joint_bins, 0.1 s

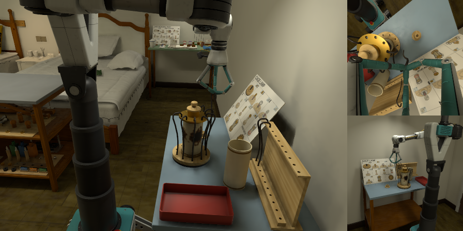R joints 87 9 -101 99 85 -79 67, 498 124 240, 0 1 -100, 91 41 0, 0, tips 0 -6 163, 4 6 165, -4 5 166. Torso joints 498. Base. Camera 338 -847 601, 0 91 -42, 100 2 2

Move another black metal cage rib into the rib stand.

131 136 127 125 131 129 89 30 128 128 128 128 128 128 128 128 128 126 128 128 128
